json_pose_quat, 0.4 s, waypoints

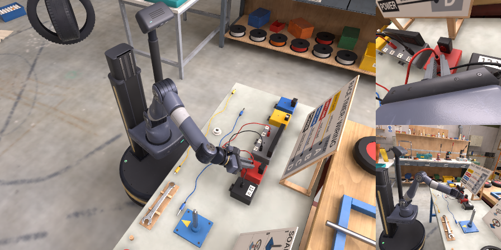R 681 24 69, 58 65 -50, 75 -67 0, 12. Base. Camera 969 -606 1059, -49 46 -74, 72 70 -4
{"arm": {"position": [0.681, 0.024, 0.069], "rotation": [0.205, -0.789, -0.353, -0.459], "gripper": 0.012}, "base": [0.000, 0.000, 0.000]}

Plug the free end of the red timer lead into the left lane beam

{"arm": {"position": [0.681, 0.025, 0.071], "rotation": [0.205, -0.788, -0.353, -0.461], "gripper": 0.027}}
